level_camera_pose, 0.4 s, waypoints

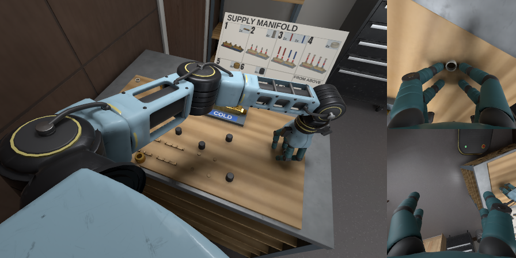R 503 204 -11, 0 100 0, -72 0 69, 112, tips 19 -66 131, 19 66 131, -19 66 131, -19 -66 131. L 290 536 313, -8 100 -1, 5 0 -100, 27, tips 18 21 131, 19 -22 131, -19 -21 131, -19 21 131. Base. Head 44 53. Camera 564, 0 80 60, 100 0 0
R626551247500600500428500569112t500500500i500500500m500500500r500500500 L572634328492600499505500400027t500500500i500500500m500500500r500500500 B500500500 E500500

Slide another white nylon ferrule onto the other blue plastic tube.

L572634328491600499505500400005t500494500i500506500m500507500r500494500 E498500
